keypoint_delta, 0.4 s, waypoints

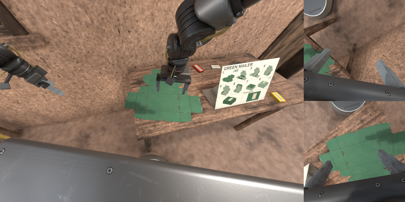R 90 371 324, 0 100 0, -99 0 14, 110. L -490 393 355, 20 97 12, -79 8 61, 110. Base. Head 8 55. Camera 650, 0 82 57, 100 0 0

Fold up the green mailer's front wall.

R500500500 L487555487582474554497497481 B500500500 E499500
